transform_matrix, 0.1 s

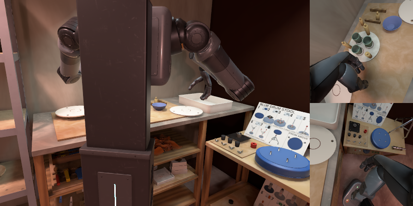R 493 -287 1016, -5 59 -81, 7 -80 -59, 75, tips 16 1 124, 28 92 125, 6 92 125, -17 93 121. L 570 221 1021, -50 -9 -86, -85 -15 50, 32, tips 17 -23 123, 26 -71 125, 6 -71 125, -15 -71 121. Base. Camera -652 -170 1240, 96 11 -25, 12 -99 2
right matrix: 0.996 0.075 -0.052 0.493 0.091 -0.804 0.587 -0.287 0.002 -0.590 -0.808 1.016; gripper: 0.075; thumb: 0.016 0.001 0.124; index: 0.028 0.092 0.125; middle: 0.006 0.092 0.125; ring: -0.017 0.093 0.121
left matrix: 0.176 -0.850 -0.497 0.570 -0.984 -0.153 -0.087 0.221 -0.002 0.504 -0.864 1.021; gripper: 0.032; thumb: 0.017 -0.023 0.123; index: 0.026 -0.071 0.125; middle: 0.006 -0.071 0.125; ring: -0.015 -0.071 0.121
base: 0.000 0.000 0.000

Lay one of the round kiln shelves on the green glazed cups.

right matrix: 0.996 0.075 -0.051 0.492 0.090 -0.804 0.587 -0.288 0.003 -0.590 -0.808 1.016; middle: 0.006 0.093 0.125; ring: -0.016 0.093 0.121
left matrix: 0.176 -0.850 -0.496 0.569 -0.984 -0.153 -0.087 0.221 -0.002 0.504 -0.864 1.021; thumb: 0.017 -0.022 0.124; index: 0.026 -0.070 0.125; middle: 0.006 -0.070 0.125
base: 0.001 0.000 0.125
